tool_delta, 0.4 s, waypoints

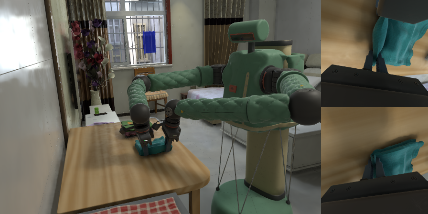R -91 474 1075, 4 96 28, -30 -26 92, 9. L 9 472 1106, -19 96 22, -27 -26 93, 11. Camera 493, -1 24 97, 100 5 0

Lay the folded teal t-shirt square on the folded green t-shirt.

R488582373515499499496 L520582375515500502495
